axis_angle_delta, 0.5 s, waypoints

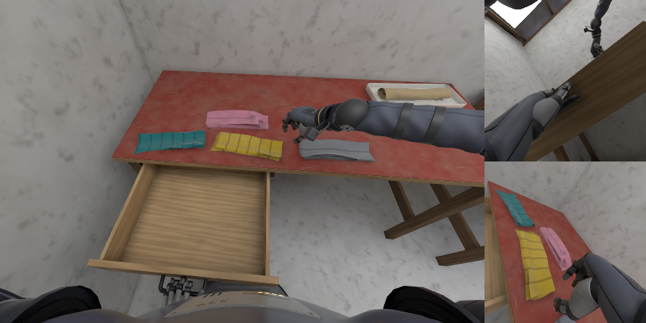R 572 -161 922, 14 10 -98, 81 56 18, 22, tips 15 21 124, 15 72 125, 7 44 74, -10 40 66, -22 40 59. L 159 161 682, 88 -7 -47, -47 4 -88, 0, tips 65 -96 80, 23 -80 105, 5 -89 113, -13 -78 106, -31 -88 108. Base. Head 0 54. Camera 121 0 1396, 58 0 -81, 0 -100 0

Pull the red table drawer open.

right position: 0.1 0.0 -0.1; rotation: 0.18 0.98 0.02 0.1; gripper: 2.1; thumb: 0.0 0.0 0.0; index: 0.0 0.0 0.0; middle: 0.0 0.0 -0.1; ring: 0.0 0.0 -0.1; little: 0.0 0.0 0.0
left position: -0.1 0.0 3.6; rotation: 0.06 1.00 -0.05 0.7; thumb: 0.0 0.1 0.0; index: 0.0 0.0 0.0; middle: 0.0 -0.8 0.1; ring: 0.0 0.0 0.0; little: 0.0 -0.2 -0.1
base: 0.0 0.0 0.0
head: -0.1 0.0
